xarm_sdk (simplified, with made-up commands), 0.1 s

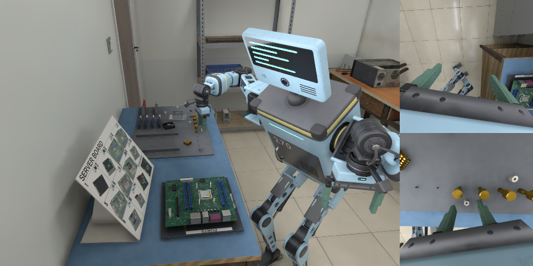R 219 -521 43, 0 0 -100, -25 -97 0, 48. L 380 379 225, -1 0 -100, 71 -71 -1, 110. Base. Camera 1019 610 751, -50 -72 -48, -82 57 -1
right.set_servo_cartesian([218.8, -520.7, 42.6, 180.0, 0.2, -14.2])
right.set_gripper_position(369)
left.set_servo_cartesian([380.4, 379.0, 225.0, -179.4, 0.2, 45.0])
left.set_gripper_position(850)
base.move(0.0, 0.0, 0.0)

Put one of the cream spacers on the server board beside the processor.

right.set_servo_cartesian([218.9, -521.1, 40.8, 180.0, 0.2, -14.4])
left.set_servo_cartesian([380.4, 379.1, 225.0, -179.4, 0.2, 45.0])
base.move(-0.1, -0.3, 0.0)
